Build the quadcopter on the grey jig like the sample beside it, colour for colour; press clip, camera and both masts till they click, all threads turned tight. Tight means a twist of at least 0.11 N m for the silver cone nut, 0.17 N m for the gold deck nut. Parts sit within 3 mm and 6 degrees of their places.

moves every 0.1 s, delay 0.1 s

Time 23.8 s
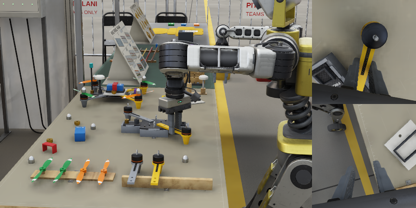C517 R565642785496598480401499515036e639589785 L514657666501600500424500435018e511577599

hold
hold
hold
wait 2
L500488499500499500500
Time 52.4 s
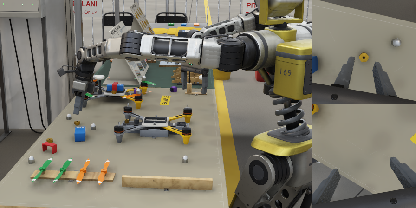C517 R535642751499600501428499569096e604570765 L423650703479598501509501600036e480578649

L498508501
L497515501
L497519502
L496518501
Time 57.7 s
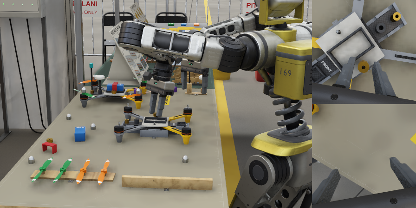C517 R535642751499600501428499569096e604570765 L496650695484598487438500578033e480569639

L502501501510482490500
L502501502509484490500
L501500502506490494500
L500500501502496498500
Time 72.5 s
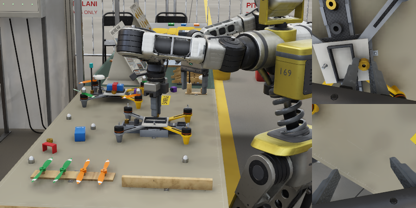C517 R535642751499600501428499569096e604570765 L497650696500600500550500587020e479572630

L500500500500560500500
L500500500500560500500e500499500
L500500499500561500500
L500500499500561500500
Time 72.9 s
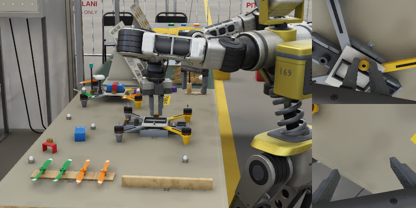C517 R535642751499600501428499569096e604570765 L497650696500600500599500516020e479572630

L500500500500561500500e500499500
L500500500500560499500
L500500500500560499500
L500500500500561500500e500499500
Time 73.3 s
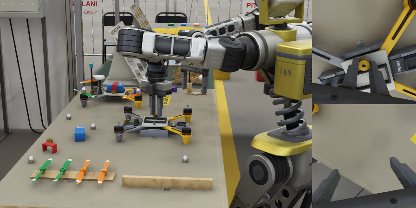C517 R535642751499600501428499569096e604570765 L497650696500600500574500433020e479572630

L499500500500561500500
L499500500500561500500
L499500500500560500500e500498499
L499500500500560500500
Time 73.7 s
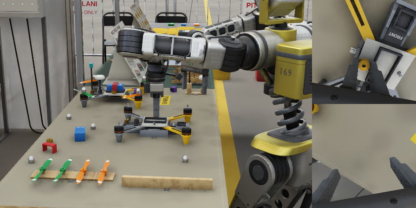C517 R535642751499600501428499569096e604570765 L497650696500600500494500400020e479572630

L499500500500561500500
L499500500500561500500
L499500500500561500500e500499500
L500500501500559500500
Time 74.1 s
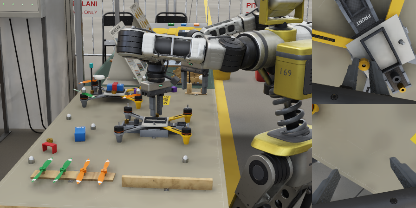C517 R535642751499600501428499569096e604570765 L497650695500600500413500451020e479572630

L500500501500557500500
L500500500500544500500e500498500
L500500500500522500500
hold
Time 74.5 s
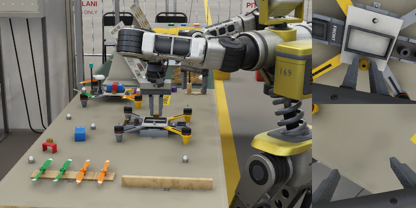C517 R535642751499600501428499569096e604570765 L497651696500600500401500510020e479572630

hold
L500500500500500500510
L500500500500500500509
hold
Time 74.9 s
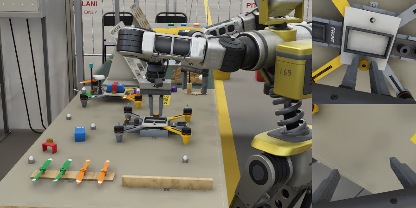C517 R535642751500600501428499569096e604570765 L497651696500600500401500511029e479572630

hold
L500500500500496500500
L500500500500478500500
L500500500500458500500
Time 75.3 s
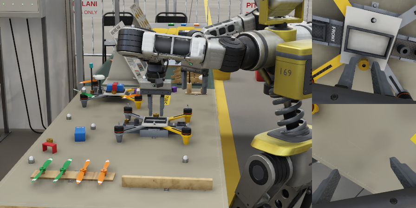C517 R535642751500600501428499569096e604570765 L497650696500600500400500505029e479572630

L500500500500446500500
L500500500500441500500e500498499
L500500500500440500500
L500500500500440500500
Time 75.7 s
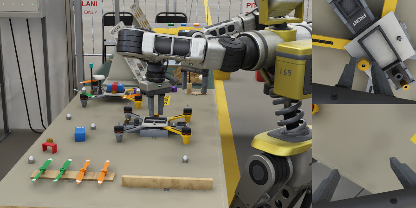C517 R535642751500600501428499569096e604570765 L497650696500600500435500424029e479572630

L500500500500439500500e500499499
L500500500500439500500
L500499500500440500500
L500500500500440500500e500498499
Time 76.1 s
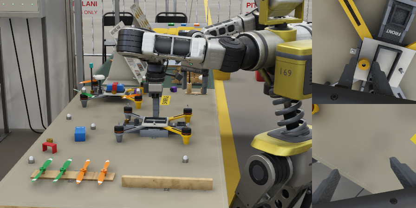C517 R535642751500600501428499569096e604570765 L497650696500600500507500400029e479572630

L500500500500439500500
L500500500500439500500
L500500500499439500500
L500500500499439500500e500499502
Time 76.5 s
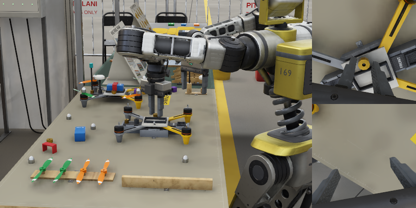C517 R535642751499600501428499569096e604570765 L497650696500600500588499453029e479573630

L500500500500440501500
L500500500500440501500
L500500500500439500500e500499500
L500500500500439500500
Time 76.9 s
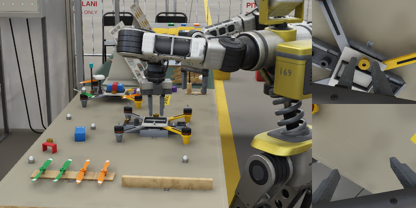C517 R535642751499600501428499569096e604570765 L497650696500600500596500528029e479572630

L500499500500440500500
L500500500500440500500e500500499
L500500500500439500500
L500500500500439500500
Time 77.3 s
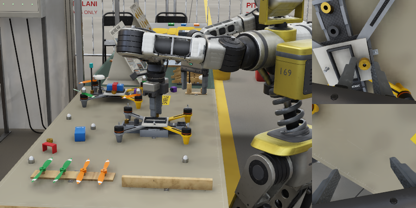C517 R535642751500600501428499569096e604570765 L497650696500600500528500596029e479572630

L500500500500439500500e500498500
L500500500499440500500
L500500500499443500500
L500500500500449500471
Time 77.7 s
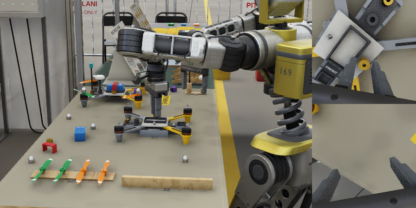C517 R535642751499600501428499569096e604570765 L497650696500600500452500588029e479572630

L500500500500468500500
L500500500500488500500
hold
L500500500500504500500
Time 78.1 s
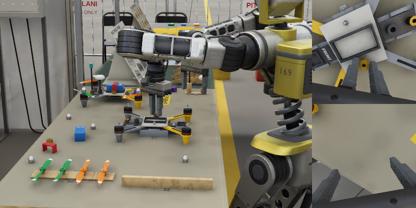C517 R535642751500600501428499569096e604570765 L497650696500600500423500563020e479573629

L500500500500522500500e501495503
L500500500500542500500
L500500500500554500500
L500500500500559500500
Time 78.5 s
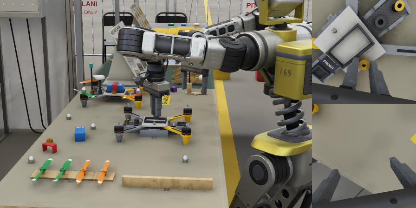C517 R535642751500600501428499569096e604570765 L497650696500600500465500594020e479572630

L500500500500561500500
L500500500500561500500e500498500
L500500499500560500500
L500500499500560500500
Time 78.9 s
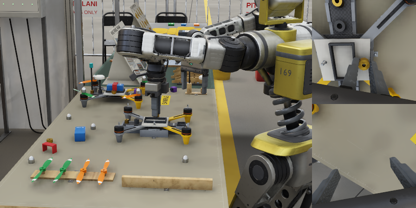C517 R535642751499600501428499569096e604570765 L497650696500600500551500586020e479572630

L500500500500561500500e500499500
L500500500500561500500
L500500500500561500500
L500500500500561499500e500500500
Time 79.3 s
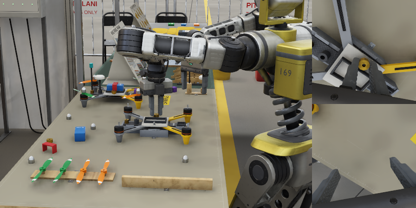C517 R535642751500600501428499569096e604570765 L497650696500600500597500525020e479572630

L500500500500560499500
L500500500500560500500
L500500500500561500500e500499500
L500500500500561499500
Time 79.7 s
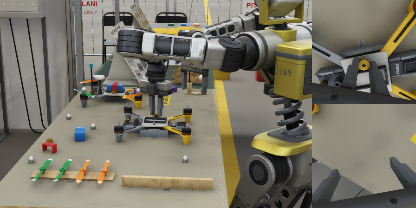C517 R535642751499600501428499569096e604570765 L497650696500600500580500441020e479572630

L500500500500561499500
L500500500500560500500e500498499
L500500500500560500500
L500500500500561500500
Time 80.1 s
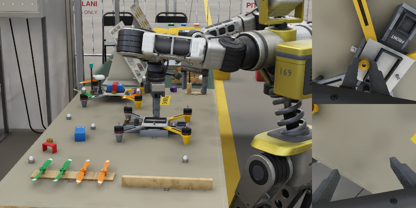C517 R535642751500600501428499569096e604570765 L497650696500600500504500400020e479572630

L499500500500561500500
L499500500500561500500e500498500
L500500500500561500500
L500500500500560500500
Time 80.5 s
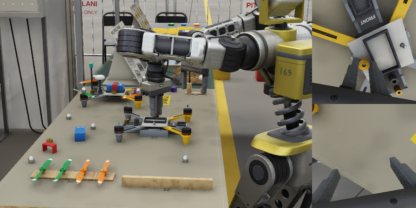C517 R535642751499600501428499569096e604570765 L497650696500600500418500443020e479572630

L500500500500557500500
L500500500500551500500e500499500
L500500500500532500500
L500500500500512500500
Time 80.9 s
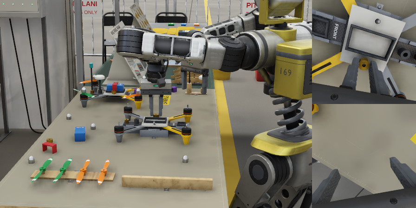C517 R535642751500600501428499569096e604570765 L497650696500600500400500509020e479572630

hold
hold
L500500500500500500510
L500500500500500500509
hold
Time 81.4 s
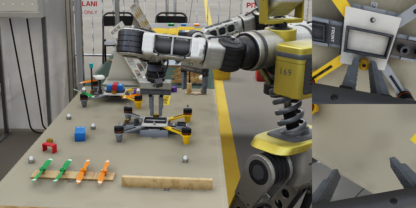C517 R535642751500600501428499569096e604570765 L497650696500600500401500511030e479572630

hold
L500500500500496500500
L500500500500476500500
L500500500500454500500e500500500
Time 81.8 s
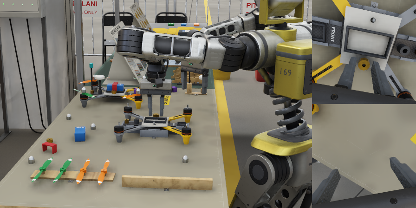C517 R535642751500600501428499569096e604570765 L497650696500600500400500505029e479572630

L500500500500443500500
L500500500500440500500e500499500
L500500500500439500500
L500500500500440500500
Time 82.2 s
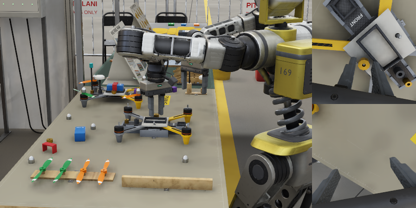C517 R535642751500600501428499569096e604570765 L497650696500600500429500429029e479572630

L500500500500440500500e501499502
L500500500500439500500
L500499500500439500500
L500500500500439500500e500498501
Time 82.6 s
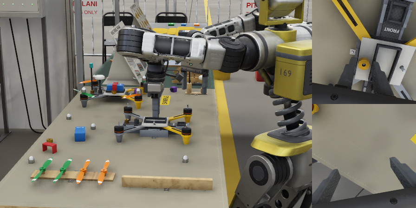C517 R535642751499600501428499569096e604570765 L497650696500600500511500401029e479572630

L500500500500440500500
L500500500500440500500
L500500500500439500500
L500500500500439500500e500500500
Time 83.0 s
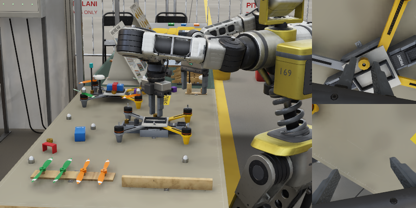C517 R535642751499600501428499569096e604570765 L497650696500600500584500446029e479573630

L500500500500439500500
L500500500500440500500
L500500500500440500500e500498500
L500500500500439500500
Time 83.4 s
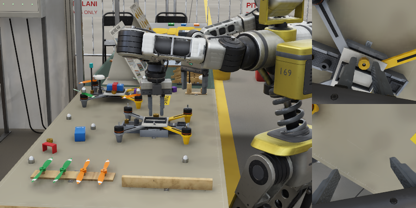C517 R535642751500600501428499569096e604570765 L497650696500600500595500532029e479572629

L500500500500439500500
L500500500499440500500e500499501
L500500500499440500500
L500499501500439501500
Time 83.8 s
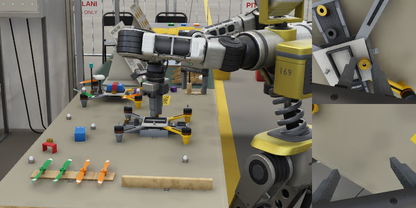C517 R535642751500600501428499569096e604570765 L497650696500600500535500594029e479572630

L500500500500439500500e500500499
L500500500500440500500
L500500500500440500500
L500500500500445500470e500498500
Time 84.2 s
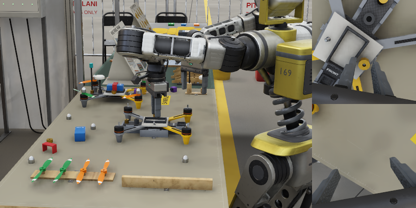C517 R535642751500600501428499569096e604570765 L497650696500600500449500586029e479573630

L500500499500465500500
L500500500500487500500
hold
L500500500500503500500
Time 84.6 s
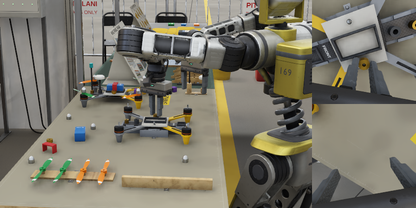C517 R535642751500600501428499569096e604570765 L497650696500600500418500557020e479572630

L500500500500521500500
L500500500500541500500
L500500500500553500500
L500500500500558500500e500499500
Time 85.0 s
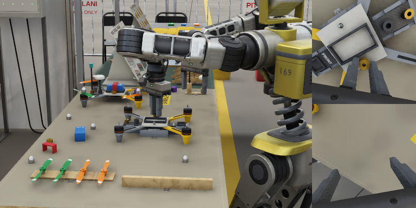C517 R535642751500600501428499569096e604570765 L497650696500600500439500579020e479572629

L500500500500560500500
L500500500500560500500
L500500500500561500500e500499500
L500500500500561500500
